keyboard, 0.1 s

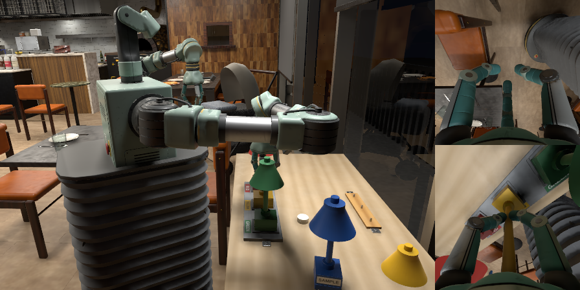R 144 435 949, 0 100 1, -98 1 -19, 8, tips 0 -10 146, 13 4 146, -10 8 146. L -112 270 1396, 0 100 0, 40 0 -92, 29, tips 0 23 146, 20 -11 146, -19 -11 146. Base. Camera 559, -1 32 95, 100 3 0

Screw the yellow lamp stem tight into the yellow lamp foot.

R> e2 x8 L> x1
